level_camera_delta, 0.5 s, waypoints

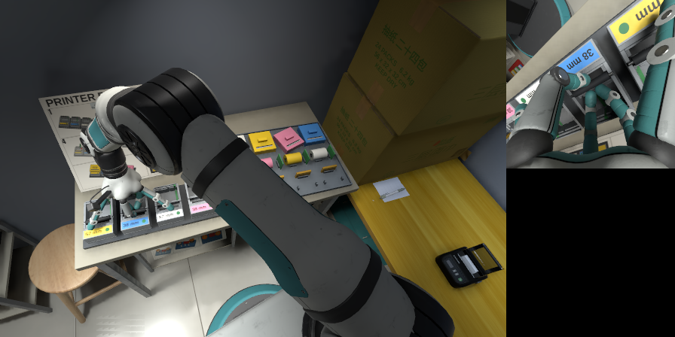R -279 761 332, 10 95 -28, -29 30 91, 15, tips 0 -14 144, 107 -35 134, 9 12 145, -9 13 145, -107 -35 134. Base. Camera 815, 8 83 55, 100 -10 0

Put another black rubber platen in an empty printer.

R531470508502500501505t500497502i506498495m502503502r499501502l494498496 B500500500
